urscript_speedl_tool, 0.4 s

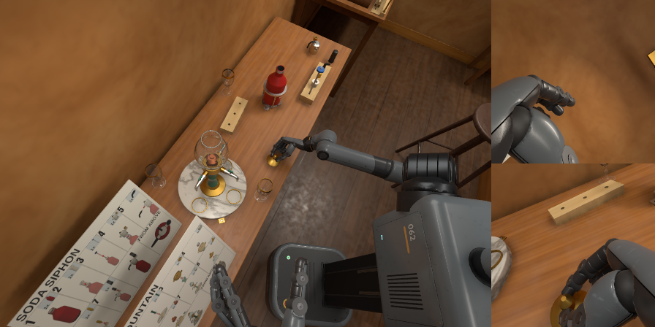R 230 976 515, -59 64 -49, -49 20 85, 3, tips 16 32 123, 25 59 125, 6 44 70, -13 40 62. L 63 395 23, -10 -7 99, 99 2 10, 96, tips 17 13 122, 29 -106 123, 6 -107 125, -18 -107 121. Base. Camera 1012, 9 90 44, 99 -10 0

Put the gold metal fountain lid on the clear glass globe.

speedl(in_tool([0.025, -0.003, -0.019, 0.00, 0.00, 0.00]), a=5) # right
rq_move(255) # right
set_thumb([0.000, 0.000, 0.000]) # right
set_index([0.000, 0.000, 0.000]) # right
set_middle([0.000, 0.000, -0.008]) # right
set_ring([0.000, 0.003, -0.008]) # right
speedl(in_tool([0.000, 0.000, 0.000, 0.00, 0.00, 0.00]), a=5) # left
rq_move(0) # left
set_thumb([0.000, 0.000, 0.000]) # left
set_index([0.000, 0.000, 0.000]) # left
set_middle([0.000, 0.000, 0.000]) # left
set_ring([0.000, 0.000, 0.000]) # left
set_base([0.000, 0.000, 0.000])
